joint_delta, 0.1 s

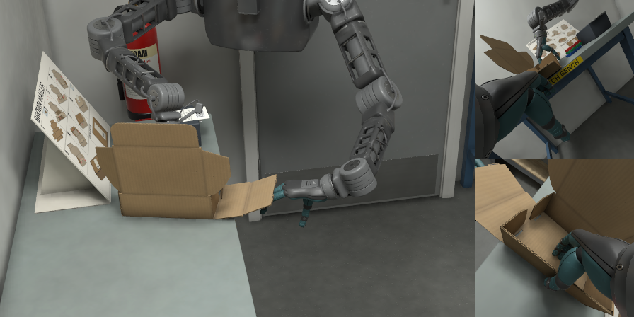R joints 85 23 -95 78 71 -64 44, 625 -45 845, -22 -6 -97, 93 28 -23, 53, tips 14 13 124, 21 81 125, 4 81 125, -13 82 122. L joints 42 32 -29 55 106 -79 -87, 616 233 785, 8 -46 -89, -15 87 -46, 90, tips 15 8 124, 21 -97 125, 4 -97 125, -13 -100 122. Torso joints 264. Base. Camera 2157 675 1897, -81 -29 -51, -31 95 -5

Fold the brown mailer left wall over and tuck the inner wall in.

R493494493491505492496509t500500500i501518499m500501500r500500500 L499497508536506506537483t500487500i500505500m500505500r500512500 B500500500
